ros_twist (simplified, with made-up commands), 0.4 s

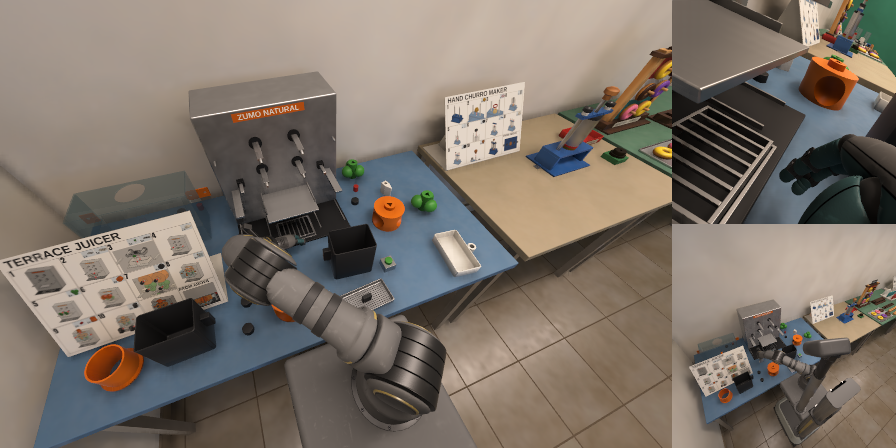R 555 98 42, 39 -7 -92, -2 -100 7, 75, tips 12 -4 104, 18 83 106, 4 83 105. Base. Camera 12 132 784, 60 -23 -77, -36 -93 0

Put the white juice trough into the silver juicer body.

twist: {linear: {x: -0.043, y: -0.004, z: 0.060}, angular: {x: -0.06, y: 0.35, z: 0.11}}
gripper: {position: 0.056}
thumb: {thumb_x: 0.000, thumb_y: 0.031, thumb_z: 0.000}
index: {index_x: -0.002, index_y: -0.027, index_z: 0.000}
middle: {middle_x: 0.000, middle_y: -0.028, middle_z: 0.000}
cmd_vel: {linear: {x: 0.000, y: 0.000}, angular: {z: 0.000}}
